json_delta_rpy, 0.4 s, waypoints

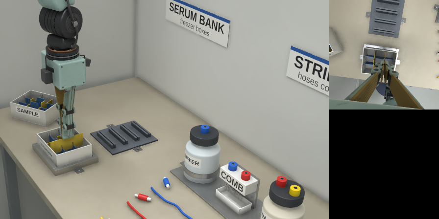R 530 175 920, -1 -1 -100, 1 -100 1, 1. Camera 14 -1009 1667, 52 71 -46, 82 -57 4

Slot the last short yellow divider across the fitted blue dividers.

{"arm": {"position": {"x": -0.6, "y": -0.1, "z": -28.9}, "rotation": {"roll": 0.0, "pitch": -0.1, "yaw": 0.0}}}
